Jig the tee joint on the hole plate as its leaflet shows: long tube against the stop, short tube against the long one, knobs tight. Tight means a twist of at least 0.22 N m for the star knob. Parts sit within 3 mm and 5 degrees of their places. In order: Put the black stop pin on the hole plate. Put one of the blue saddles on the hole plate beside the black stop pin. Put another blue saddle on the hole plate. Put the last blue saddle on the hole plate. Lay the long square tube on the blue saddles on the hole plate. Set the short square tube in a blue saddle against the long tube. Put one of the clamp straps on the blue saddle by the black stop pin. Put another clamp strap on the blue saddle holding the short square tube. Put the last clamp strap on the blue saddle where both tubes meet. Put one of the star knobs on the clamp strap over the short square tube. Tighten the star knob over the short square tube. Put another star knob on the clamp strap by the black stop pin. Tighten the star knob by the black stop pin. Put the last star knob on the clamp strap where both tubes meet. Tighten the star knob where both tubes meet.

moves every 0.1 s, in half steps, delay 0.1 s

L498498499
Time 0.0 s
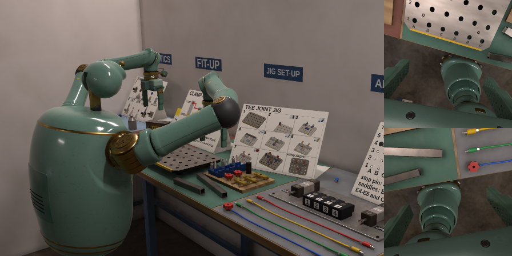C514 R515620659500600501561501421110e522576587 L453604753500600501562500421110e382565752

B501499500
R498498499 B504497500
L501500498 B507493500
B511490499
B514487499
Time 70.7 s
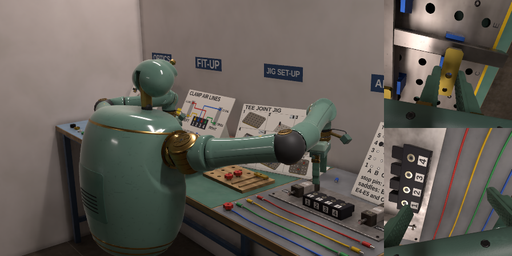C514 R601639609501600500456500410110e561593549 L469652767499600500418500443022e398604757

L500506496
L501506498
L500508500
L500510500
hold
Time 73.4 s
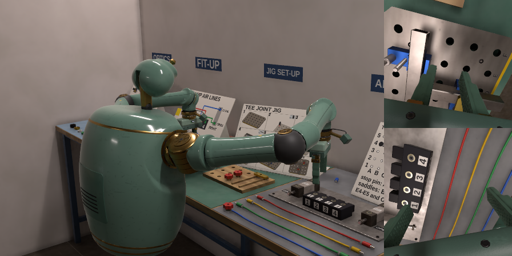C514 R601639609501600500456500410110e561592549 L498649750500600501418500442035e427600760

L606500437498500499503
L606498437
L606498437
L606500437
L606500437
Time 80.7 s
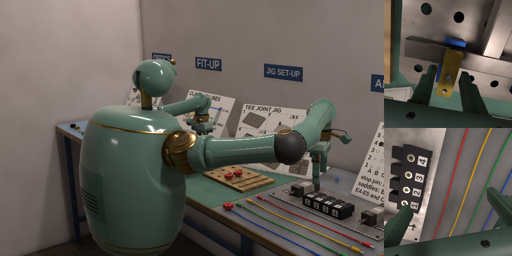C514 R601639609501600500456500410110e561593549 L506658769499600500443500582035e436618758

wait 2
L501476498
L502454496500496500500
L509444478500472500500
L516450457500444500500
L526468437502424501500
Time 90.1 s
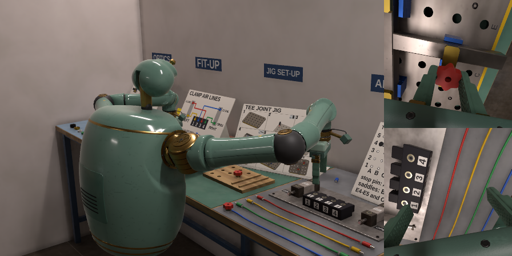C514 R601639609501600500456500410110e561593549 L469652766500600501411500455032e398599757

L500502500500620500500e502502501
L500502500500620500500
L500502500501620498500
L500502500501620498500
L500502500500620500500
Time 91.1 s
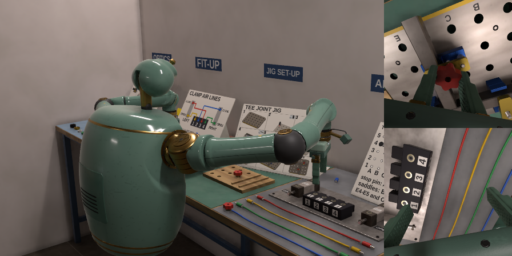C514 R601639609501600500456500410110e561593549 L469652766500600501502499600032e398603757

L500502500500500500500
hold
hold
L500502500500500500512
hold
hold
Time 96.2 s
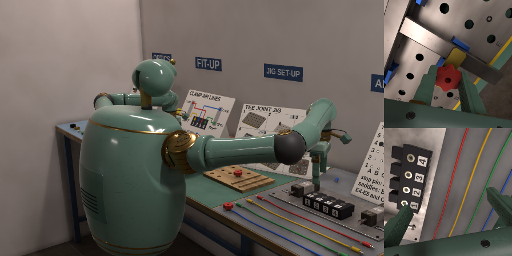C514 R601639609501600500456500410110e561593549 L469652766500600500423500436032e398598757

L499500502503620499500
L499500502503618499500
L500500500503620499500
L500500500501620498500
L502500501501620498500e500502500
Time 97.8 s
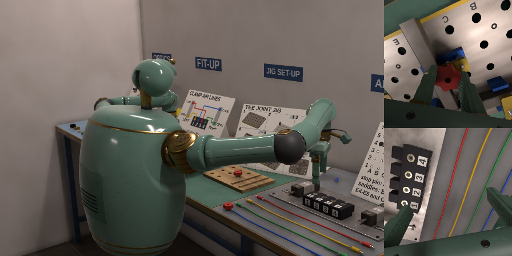C514 R600639609501600500456500410110e561593549 L469652766499600500502500600044e398603757

L498498499
L498498499500474500500
L498498499500426500500
L500500500500390500500e500488500
L500500500501378498500
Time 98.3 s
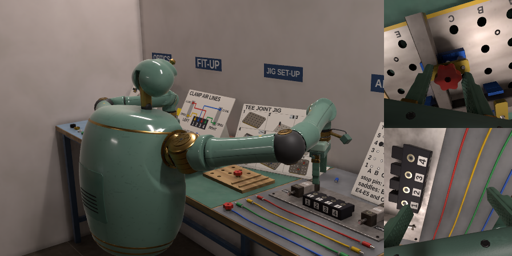C514 R601639609501600500456500410110e561593549 L469652766500600501468499595044e398602757

L500498500501376498500
L498498499498376499500
L498498499498378499500
L498500499500378500500
L500500500500378500500e502486501
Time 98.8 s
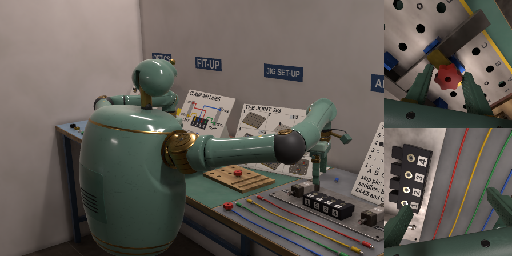C514 R601639609501600500456500410110e561593549 L469652766500600501401500512044e397601757

L501500498500378500500
L500498500500378500500
L498498499500378500500
L498498499500378500500
L501498498498376499500
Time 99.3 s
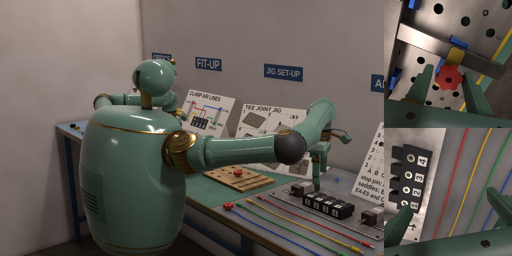C514 R601639609501600500456500410110e561593549 L469652766500600501446501416044e397598757

L501500498498376499500
Re499500502 L498500499500378500500e501486498
L498500499500378500500
L500498500500378500500
L500498500500378500500
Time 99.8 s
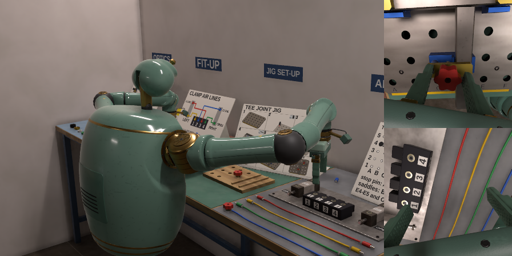C514 R601639609501600500456500410110e561593549 L469652766500600501553501415044e398596757

L500498500500378500500
Re499500502 L498500499499378497500e499486497
L498500499499378497500
L498498499500386500500
L500498500500402500500
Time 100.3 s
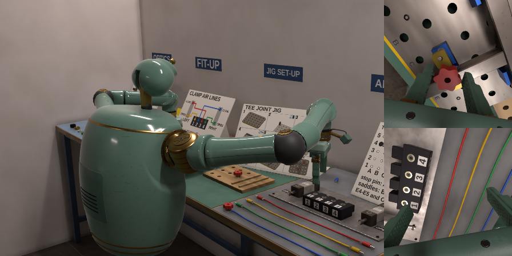C514 R600639609501600500456500410110e561593549 L469652766500600501600500510044e398593756

L500498500500434500460
L498500499500468500460
L498500499500492500490
L500500500500500500490
L500500500500528500490
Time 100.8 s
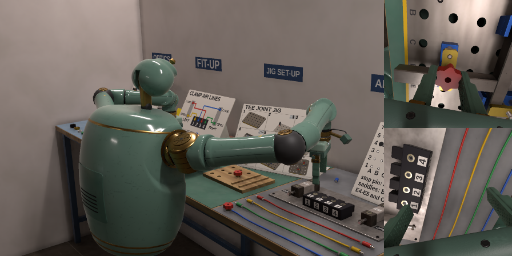C514 R601639609501600500456500410110e561593549 L469652766500600501588500548032e398592756

L500500500500574500500
L500500500500606500500
L498500499500616500500
L498500499500620500500
L500500500502620501500e503504499
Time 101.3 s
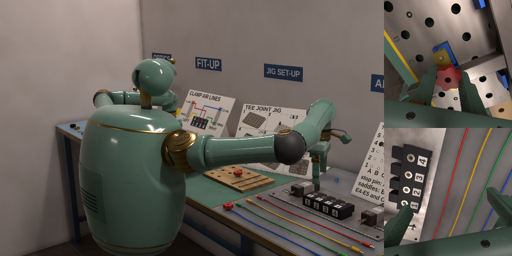C514 R601639609501600500456500410110e561593549 L469652766501600501596500473032e397595756

L500500500502618501500
L500500500502618501500
L498500499502620501500
L498500499502620501500
L500500500502620501500
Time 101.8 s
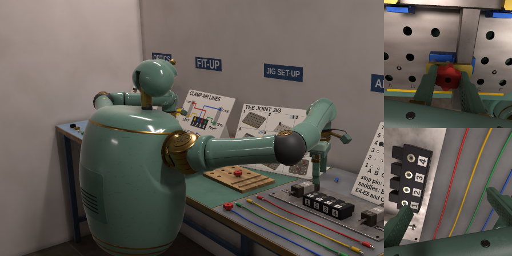C514 R601639609501600500456500410110e561593549 L469652766500600500531500405032e397597757

L500500500502620501500
L500500500502620501500e504504502
L500500500502620501500
L500500500503618499500
L500500500503620499500
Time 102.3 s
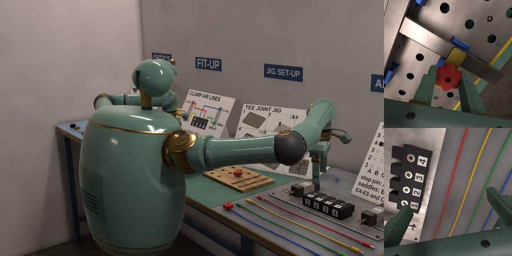C514 R601639609501600500456500410110e561593549 L469652766500600500422500437032e398599757

L500500500503618499500
L500500500501620498500e500502500
L500500500501620498500
L500500500501618498500
L500500500501620498500
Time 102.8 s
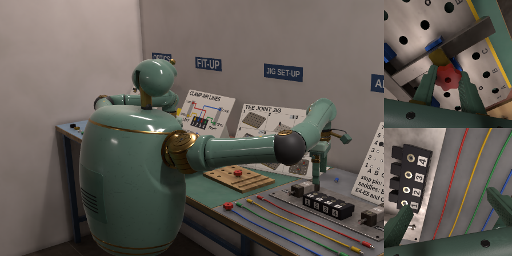C514 R600639609501600500456500410110e561593549 L469652766500600501408499539032e398601757

L500500500501620498500
L500500500501620498500
L500500500500620500500
L500500500500592500500
L500500500501548498500
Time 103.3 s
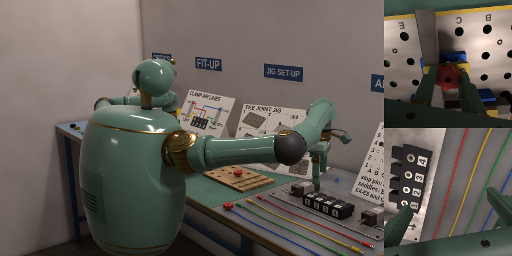C514 R601639609501600500456500410110e561593549 L469652766499600501491499600032e398603757

Le498494499
hold
hold
hold
L500500500498500499512
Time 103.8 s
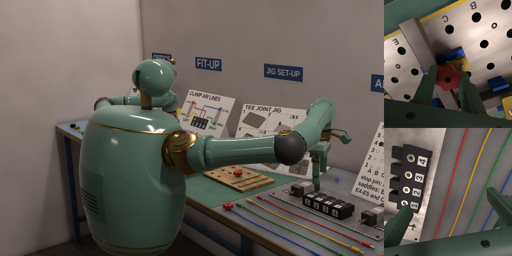C514 R601639609501600500456500410110e561593549 L469652766500600501502499600032e398603757

hold
L500500500501500498500
hold
L499498497500472500500
L498498499500424500500
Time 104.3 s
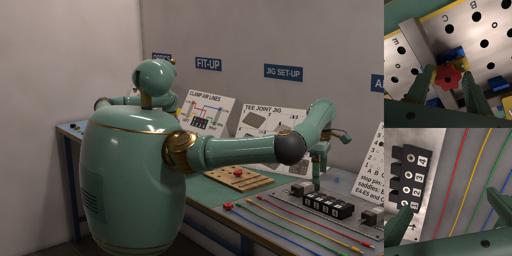C514 R601639609501600500456500410110e561593549 L469652766500600501495499600044e398603757

L500500500500392500500
L500500500500380500500
L500498500500376500500
L498498499500376500500
L498500499500376500500e500488500
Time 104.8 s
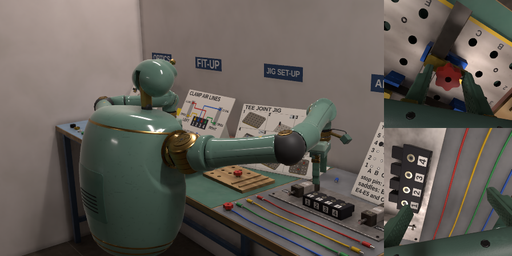C514 R601639609501600500456500410110e561593549 L469652766500600501410499544044e398602757

L500500500501378498500
L500498500500378500500
L499498497500376500500
L498498499500378500500
L500500500500378500500e500488500
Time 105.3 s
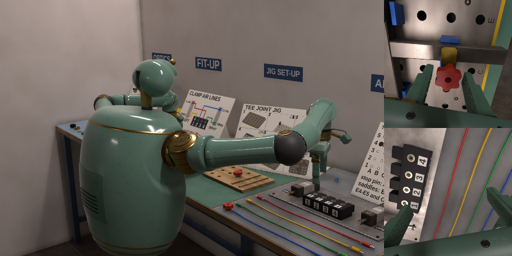C514 R601639609501600500456500410110e561593549 L469652766500600501421501438044e397599757

L500500500500378500500
L500498500500376500500
L498500499498378499500
L500500500501378498500
Re499500502 L498500499500376500500e501486498
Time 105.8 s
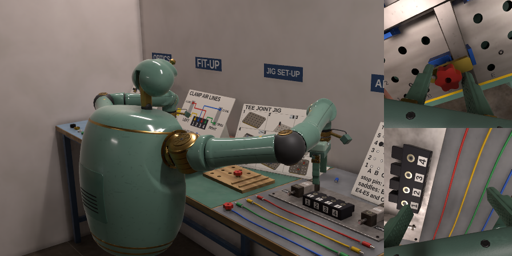C514 R601639609501600500456500410110e561593549 L469653766500600501521501402044e397597757

L499498497500376500500
L500498500500378500500
L500500500498378499500
L500498500499378497500
L498498499501378498500e500486496
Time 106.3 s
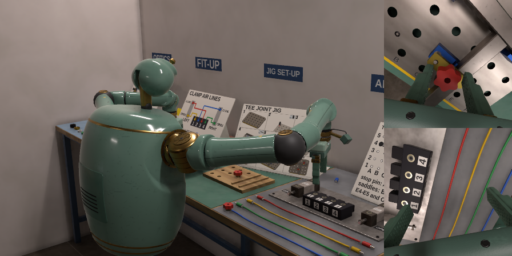C514 R601639609501600500456500410110e561593549 L469653766500600501597500477044e398594756

Re497496501 L498498499500388500500
L498498499500404500500
L500500500500432500460
L498500499500468500460
L498498499500492500461
